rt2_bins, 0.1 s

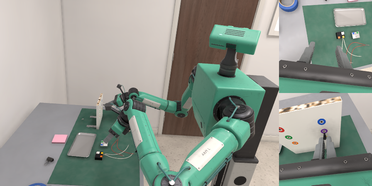R 645 -430 109, 87 -2 -49, -2 -100 0, 6. L 568 121 253, 50 -23 -84, -33 -94 6, 52. Base. Camera 490 972 872, -4 -91 -42, -100 1 8

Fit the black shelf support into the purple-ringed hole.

0 130 128 128 128 128 128 254 128 128 128 128 128 128 134 128 128 128
